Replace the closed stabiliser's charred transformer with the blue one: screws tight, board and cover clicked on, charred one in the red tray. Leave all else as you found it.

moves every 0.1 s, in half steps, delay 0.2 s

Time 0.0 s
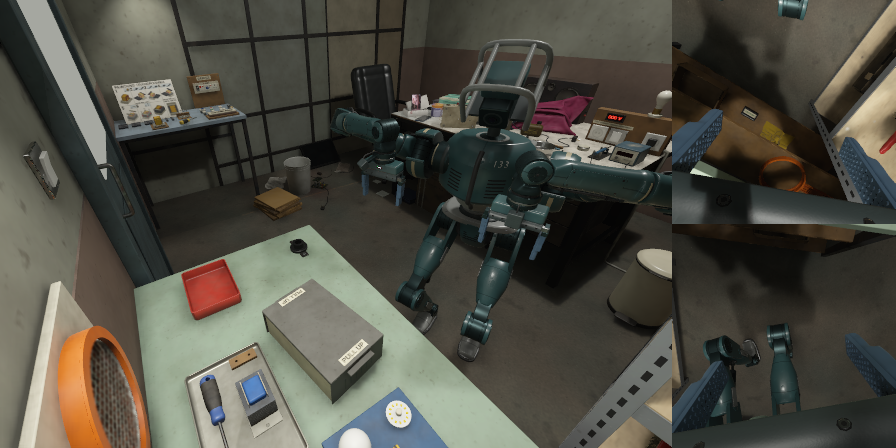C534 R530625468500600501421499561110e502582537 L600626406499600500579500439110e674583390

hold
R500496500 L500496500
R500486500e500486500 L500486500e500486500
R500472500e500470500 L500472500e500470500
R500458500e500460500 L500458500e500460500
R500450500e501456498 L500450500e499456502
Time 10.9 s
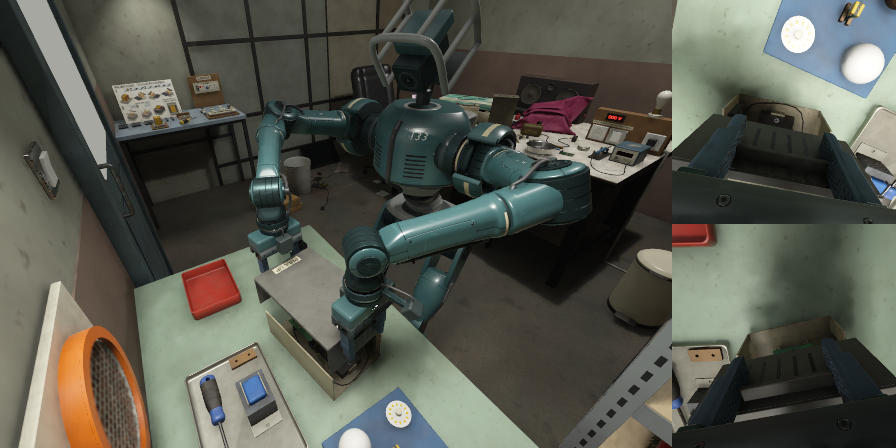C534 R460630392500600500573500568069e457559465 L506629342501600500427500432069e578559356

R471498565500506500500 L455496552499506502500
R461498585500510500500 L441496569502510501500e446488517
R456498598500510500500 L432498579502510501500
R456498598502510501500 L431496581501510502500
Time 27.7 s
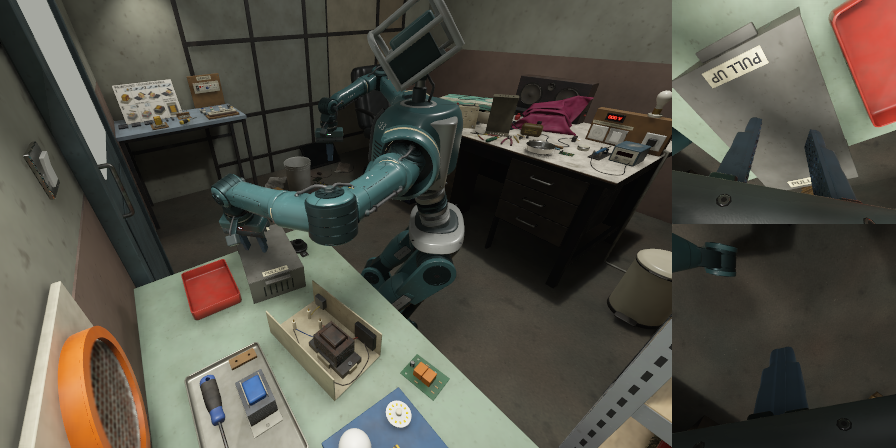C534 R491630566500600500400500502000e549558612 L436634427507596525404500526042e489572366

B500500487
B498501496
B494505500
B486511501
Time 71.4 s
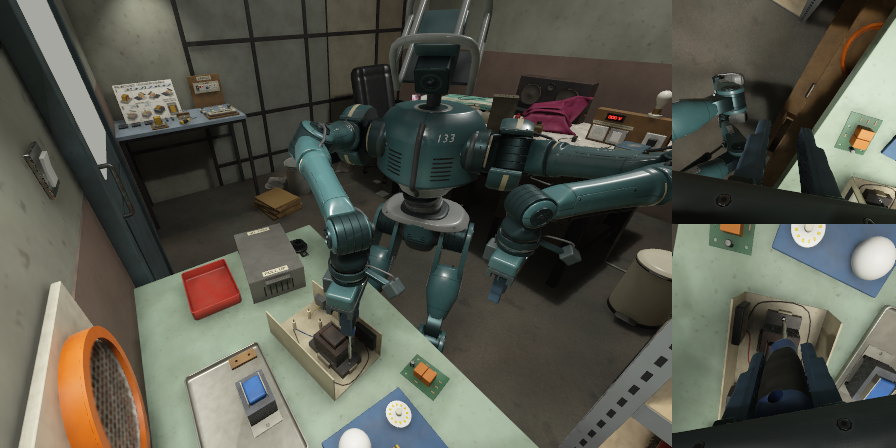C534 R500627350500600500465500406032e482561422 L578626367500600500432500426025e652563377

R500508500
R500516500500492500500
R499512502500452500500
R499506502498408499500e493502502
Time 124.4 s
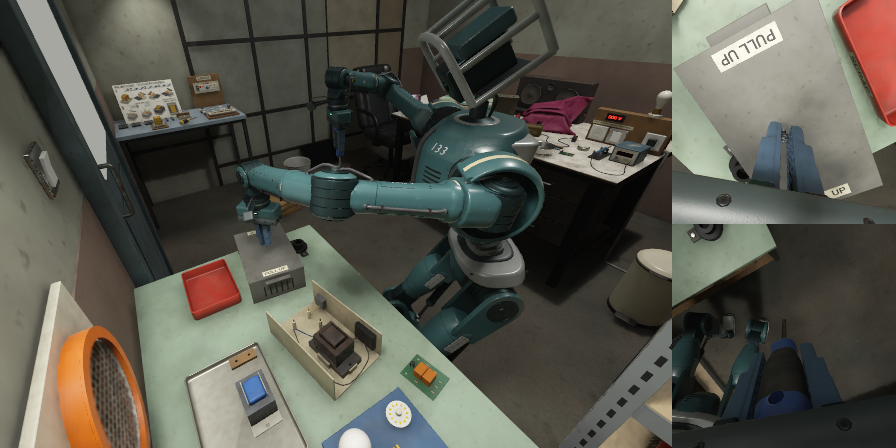C534 R497596505500600500469500595032e542558563 L442636425500600500405500531007e495569373

L488500381501534498500
L488500381501534498500
L487500383500534500500
L487500383498534499500
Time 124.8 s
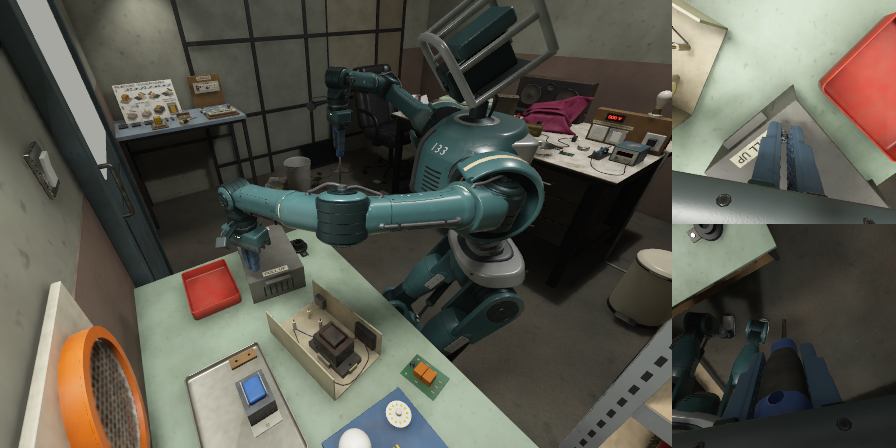C534 R497596505500600500469500595032e542558563 L439636399500600500416500554007e499570355

L488500381498536499500
L488500381500536500500
L489502383500534500500
L489518398500528500500
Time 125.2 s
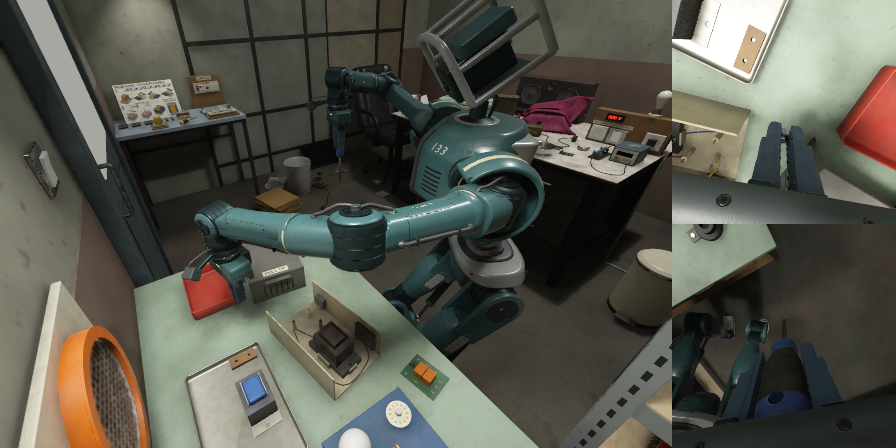C534 R497596505500600500469500595032e542558563 L436636373500600500433500574007e505571343

L492536421500524500500
L496554453
L498562483498506499500
L499550498
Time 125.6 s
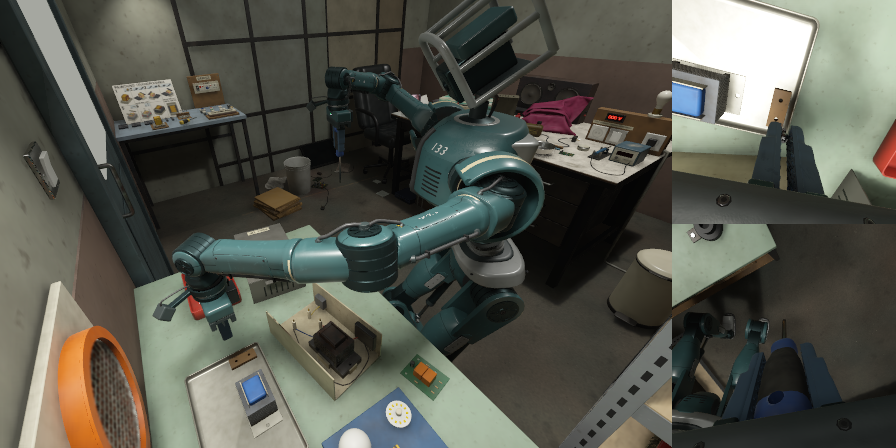C534 R497596505500600500469500595032e542558563 L434643356500600501446499584007e507576339

L499532502500500500500
L500514500
L502504501
hold
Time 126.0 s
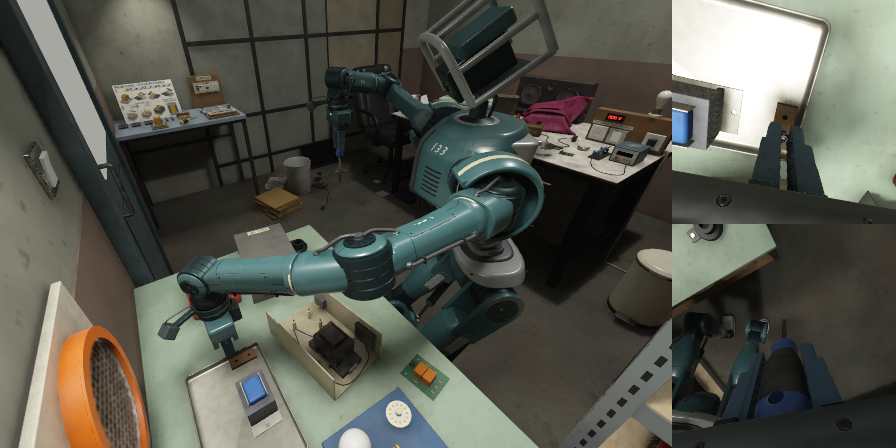C534 R497596505500600500469500595032e542558563 L434651355500600500447500585007e506580340

hold
L501510502
L500522506
L500528506
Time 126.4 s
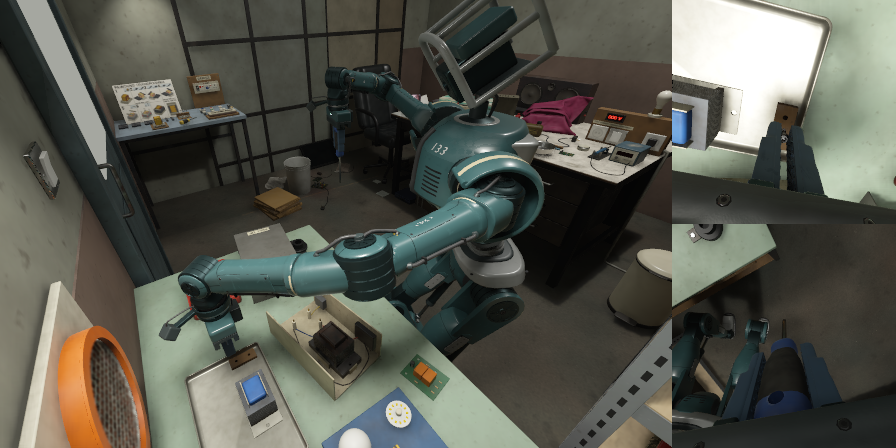C534 R497596505500600500469500595032e542558563 L434651356500600500447500585007e506580340

L501528502
L502524501
L500518500
L498510499
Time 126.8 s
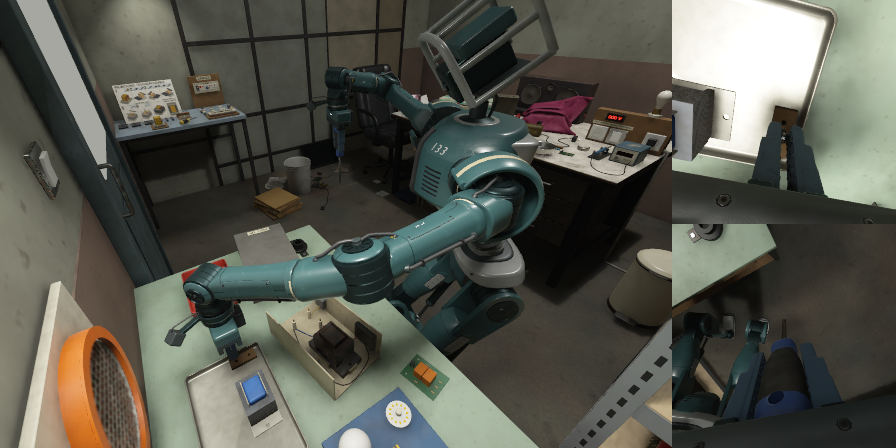C534 R497596505500600500469500595032e542558563 L434657356500600500447500585007e505583341

L500504500
hold
hold
hold
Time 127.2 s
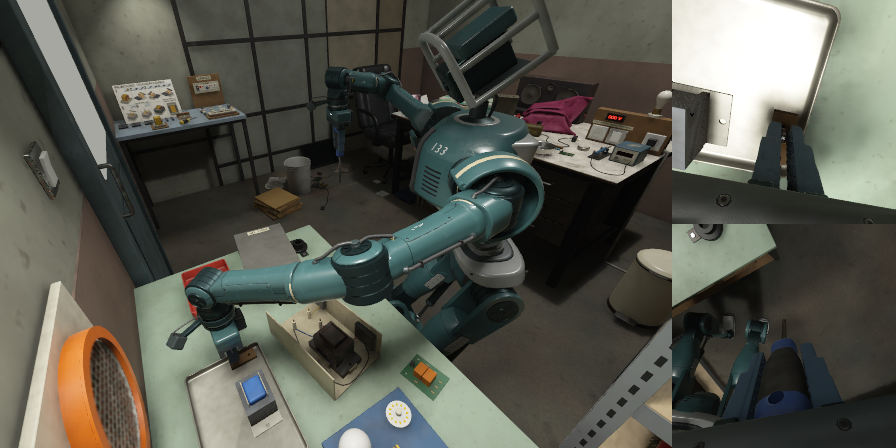C534 R497596505500600500469500595032e542558563 L434659356500600500447500585007e505584341

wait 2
L500504500
L500508500
L500510500
L500510500
L500508500
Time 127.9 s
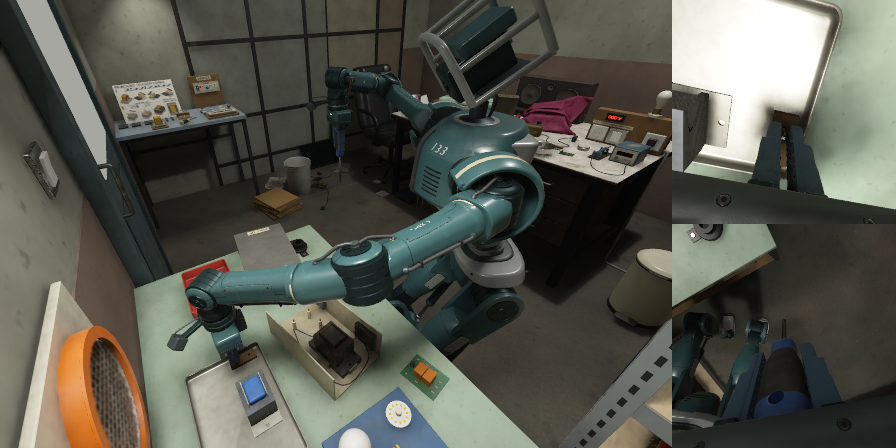C534 R497596505500600500469500595032e542558563 L434660356500600500447500585007e505585342

L500508500
hold
hold
hold
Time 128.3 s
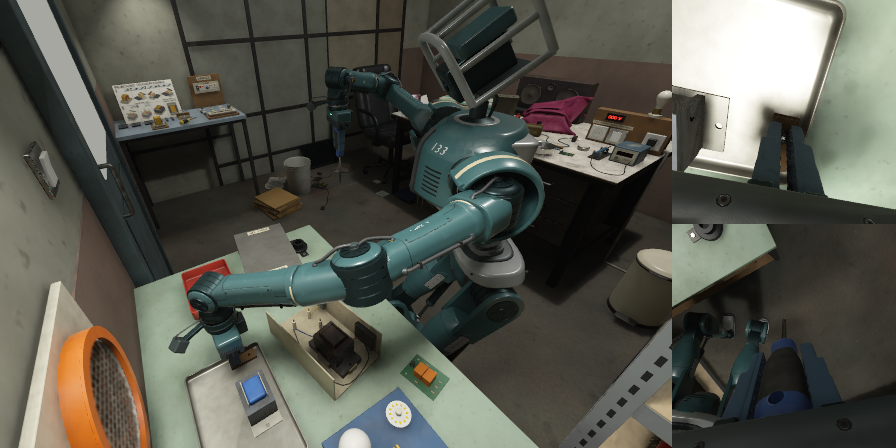C534 R497596505500600500469500595032e542558563 L434662356500600500447500585007e505586342

L500500500500500500511
hold
hold
hold
L498494499e499488502
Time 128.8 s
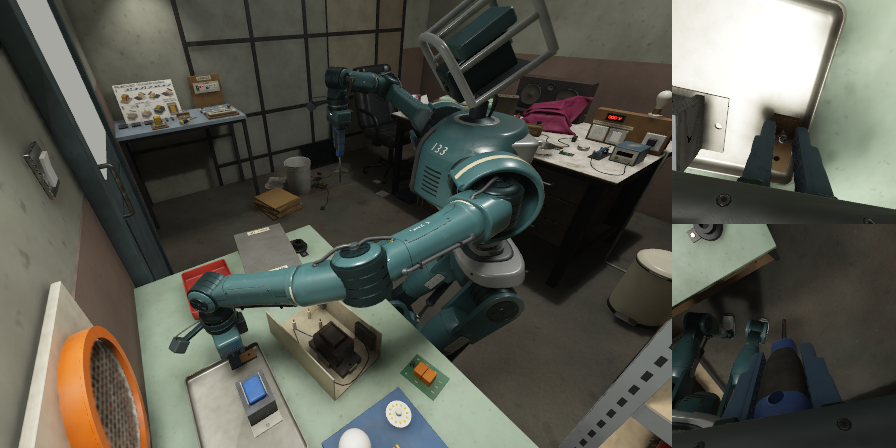C534 R497596505500600500469500595032e542558563 L434662356500600500447500585018e505586342

L498480499
L500456500
L502430501500498500500
L502408501500500500500
